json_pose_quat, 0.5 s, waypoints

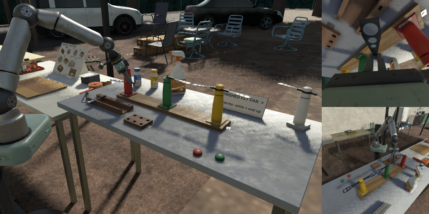R 522 356 149, 46 11 -88, -21 98 1, 10. Base. Camera 684 -920 566, 1 91 -41, 100 -1 0
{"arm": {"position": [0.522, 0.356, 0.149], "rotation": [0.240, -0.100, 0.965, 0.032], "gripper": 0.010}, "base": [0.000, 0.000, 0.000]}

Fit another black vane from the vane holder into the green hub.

{"arm": {"position": [0.635, 0.339, 0.205], "rotation": [0.274, 0.175, 0.943, -0.069], "gripper": 0.007}}
